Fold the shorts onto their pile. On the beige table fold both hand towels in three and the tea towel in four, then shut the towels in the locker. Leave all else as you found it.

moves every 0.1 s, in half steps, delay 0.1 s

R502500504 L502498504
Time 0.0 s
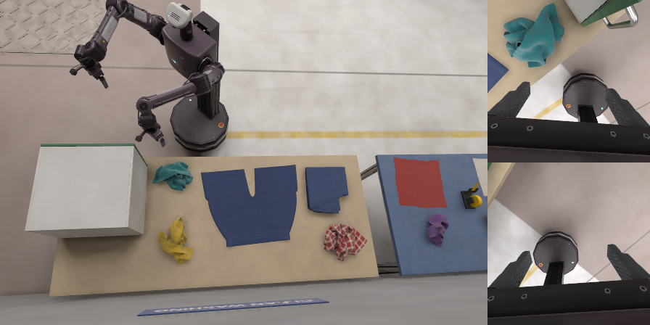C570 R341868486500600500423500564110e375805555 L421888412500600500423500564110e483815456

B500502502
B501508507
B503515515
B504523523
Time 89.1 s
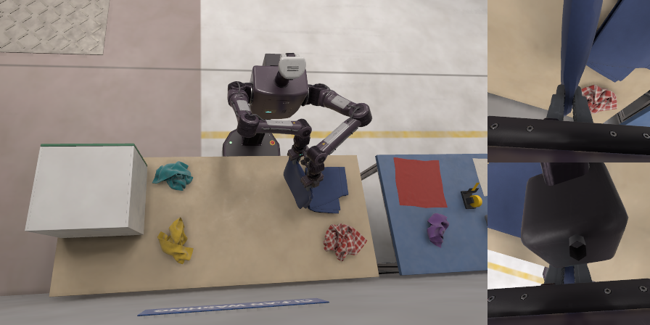C570 R618894386511597477409500458012e539810402 L635894348512595471591501541011e674803419

hold
hold
hold
hold
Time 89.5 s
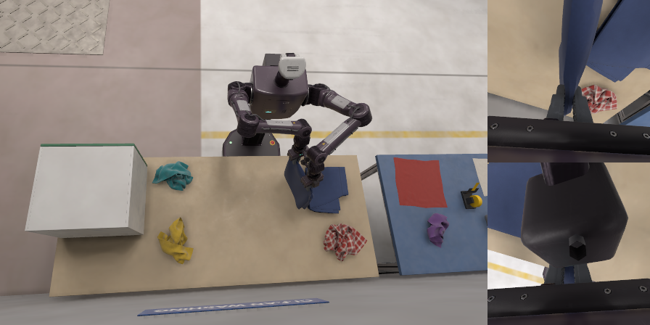C570 R618894386511597477409500458012e539810402 L635894348512595471591501541011e674803419

hold
hold
hold
B499504499
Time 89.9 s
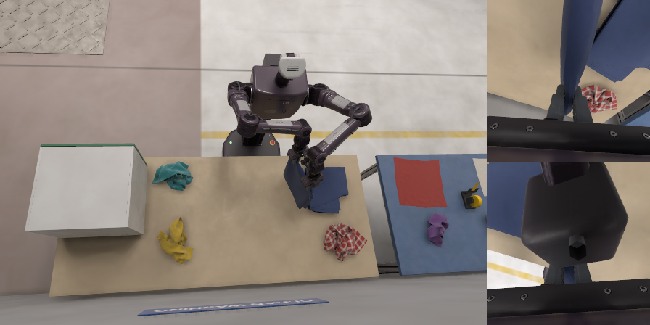C570 R618894386511597477409500458012e539810402 L635894348512595471591501541011e674803419

B498509496
B496516493
B495522491
B494528489
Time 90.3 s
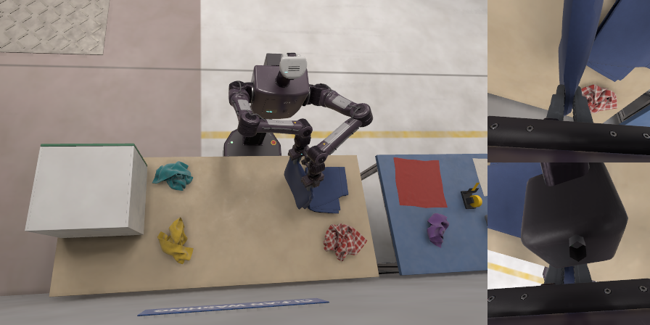C570 R619894387511597477409500459012e541810403 L636894348512595471592500540011e677803419

B493533487
B492538484
B491543482
B490547480
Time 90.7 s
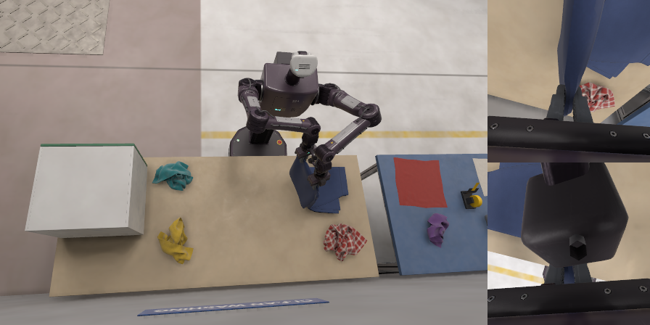C570 R630894389509597476407500463012e552810409 L645894350511595471593501536011e688803419

B489551479
B488554478
B488556477
B488559476
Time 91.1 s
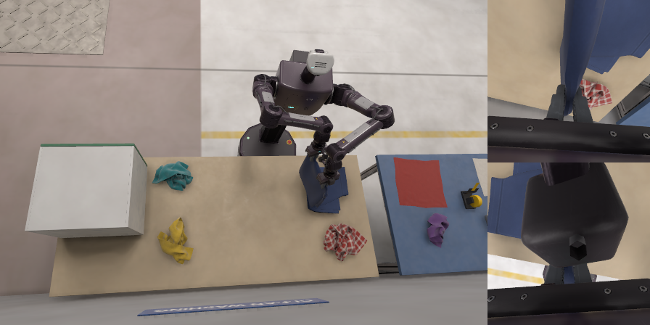C570 R646894392508597476405500469012e569810416 L658894352509595470595500530011e706803418

B487560475
R498498502500502500500 B487561474
B487561474
B487561475
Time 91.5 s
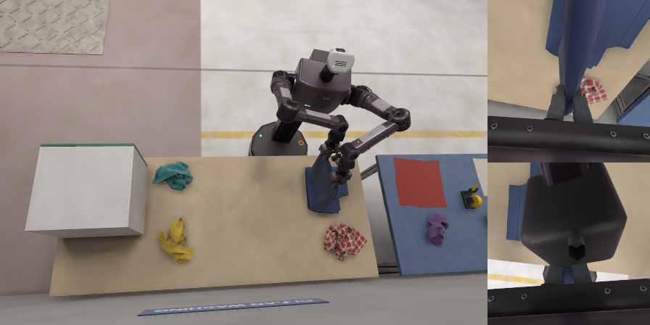C570 R664894393506597475403500477011e590810424 L674894352507595470597501523011e726803415

B487560476
B488558476
B489555477
B489552478
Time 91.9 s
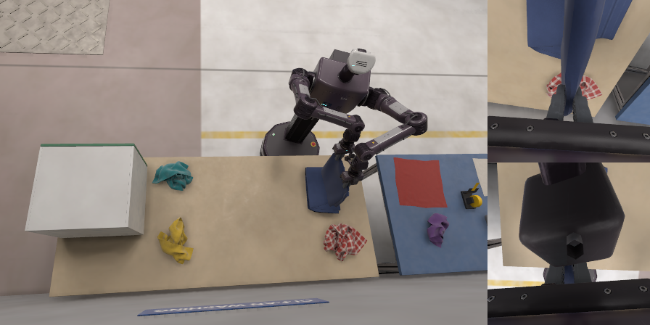C570 R684894394504597475401500484011e611810430 L690894352504595469599501515011e747803411

B489549480
B490545481
B491540483
B492536486
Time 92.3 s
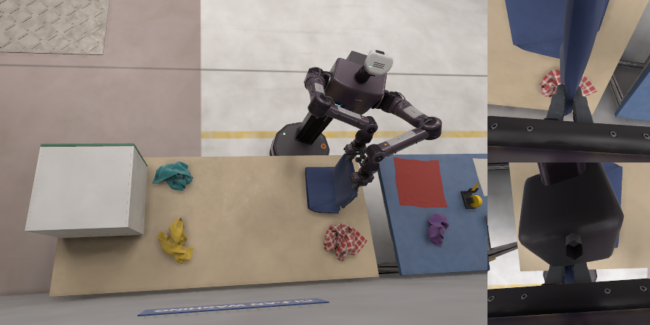C570 R699894393502597474400500491011e629810433 L703894351502595469600501509011e763803406

B493530488
B495524490
B496518492
B497513495
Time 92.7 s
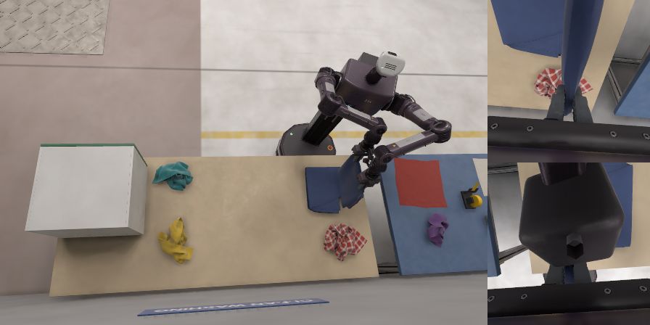C570 R709894392501597474400500495011e640810435 L711894350501595469600501505011e773803402

B499506497
hold
hold
hold
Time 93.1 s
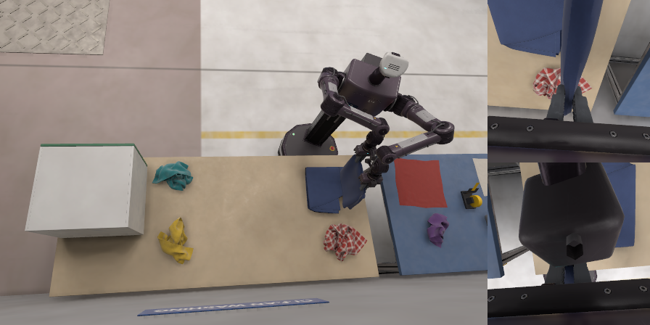C570 R711894392501597474400500496011e643810435 L713894350501595469600501504011e776803401

hold
hold
hold
hold
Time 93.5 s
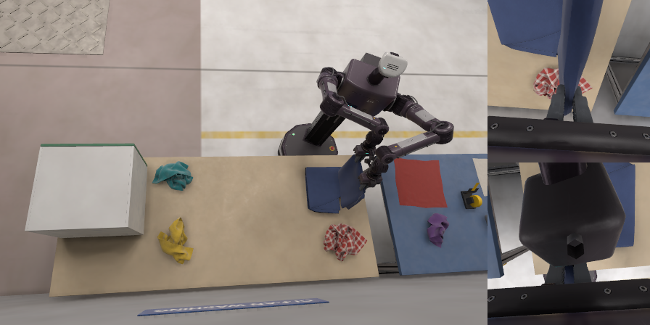C570 R711894392501597474400500496011e643810435 L713894350501595469600501504011e776803401

hold
hold
hold
hold
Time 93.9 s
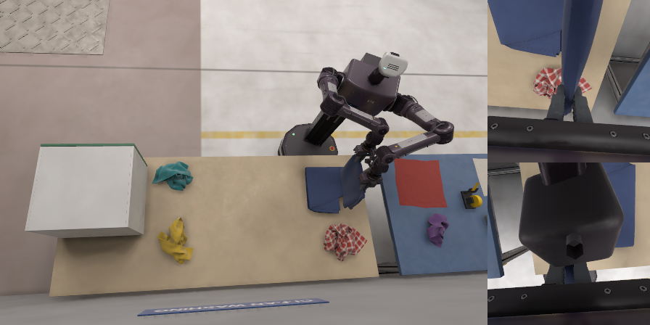C570 R711894392501597474400500496011e643810435 L713894350501595469600501504011e776803401

hold
R500518502 L498516502e497520486
R500536500500498500500 L498536502500498500500e496536476
R498542498 L498544500e492534477
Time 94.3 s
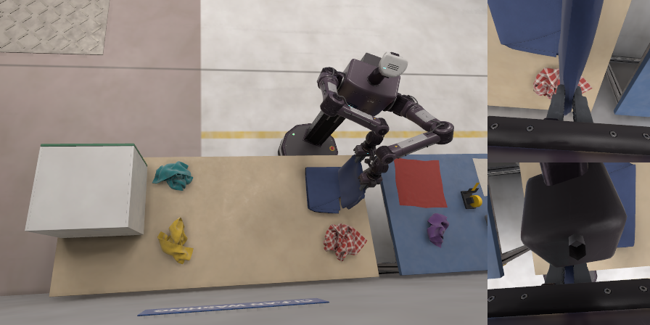C570 R711895392501597474400500496011e644810435 L713895350501595469600501504011e776805400

R494538499 L496540500
R488536503 L488536503
R480534504 L482532504
R474532504 L474532504
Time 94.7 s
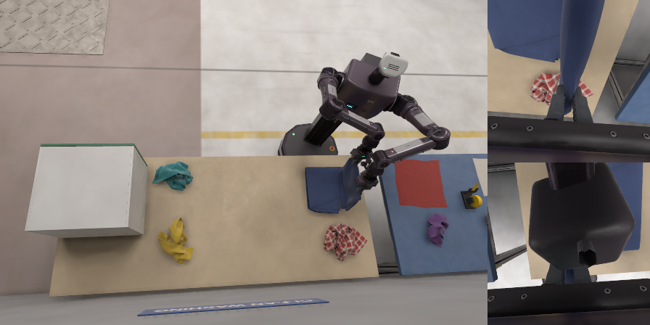C570 R710905391501597475400500495011e643815433 L712905349501595469600501505011e774810397

R468534503 L468532503
R466536501 L466534501
R466536501 L466536501
R464536503 L464538503
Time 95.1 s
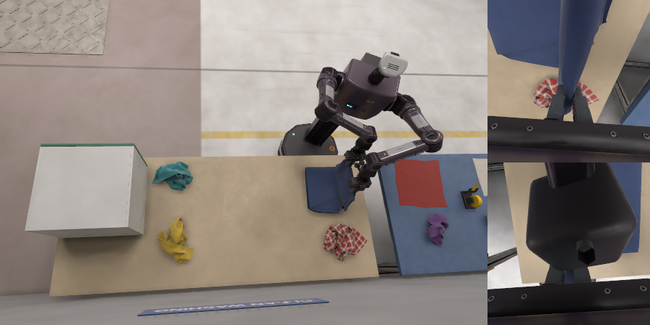C570 R704913390501597474400500495011e638819432 L706912349501595469600500505011e768814394

R462538502e472514505 L462538502
R460540502 L460538502
R458540502 L458538502
R456538502 L456538502
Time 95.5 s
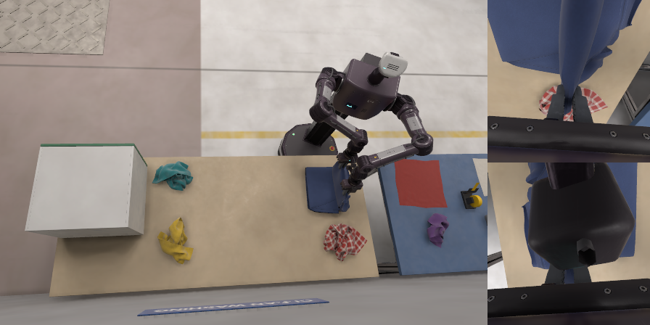C570 R696922390501597475400500495011e633823433 L697921348501595469600500505011e759820392

R456538502 L456538502
R460538500e467532507 L460538502
R462536502e465540507 L462536502e446530505
R462534502e467536509 L464534501
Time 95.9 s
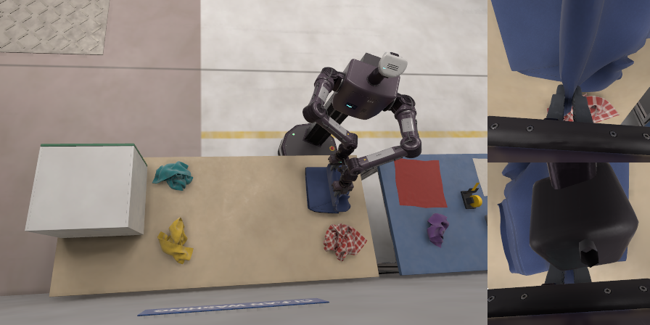C570 R686930390501597475400500495011e626828434 L688930348501595469600500505011e748827391

R464534501e475526508 L464532501
R466534501e481518508 L466532501
R466532499 L466532499
R466530501 L466532501e459548510
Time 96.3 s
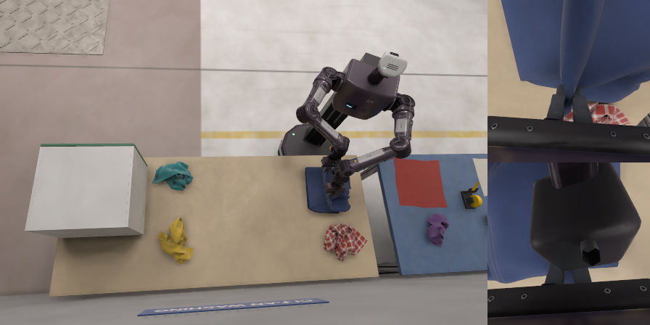C570 R678938389501597475400500495011e620834436 L680938348501595469600500505011e739833392

R466530501 L466530501e459552512
R466530501 L468530501e459552516
R466530501e475532514 L468528501
R468530501e475540514 L468528501498500500500
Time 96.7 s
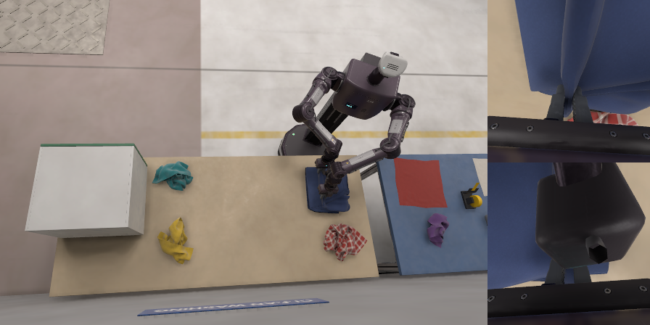C570 R670946389501597475400500495011e616838438 L672946347502595469600500505011e731843395

R470526501e481528514 L472524501e462552522
R482516502 L484516502
L496506502
hold
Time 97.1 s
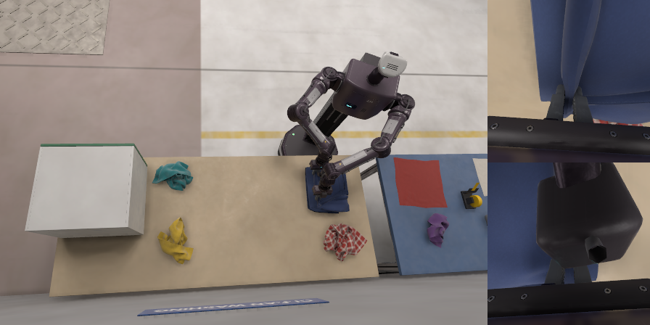C570 R665951389502597474400501495011e611843441 L666950347502595469600499506011e724851398

R496504500500500502500
hold
hold
hold
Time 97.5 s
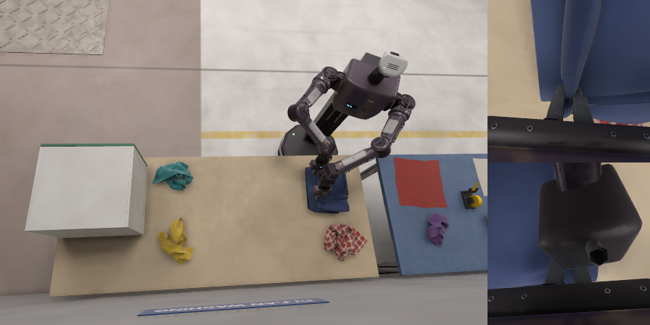C570 R665951388502597474400501494011e611843441 L666951347502595469600500506011e724851399

R490502503500500502509 L492502501500500502509
R482502502500500502510 L484502498502500502510
R480502502 L480502498
R482500502500500500513 L480500502500500502520e479524516
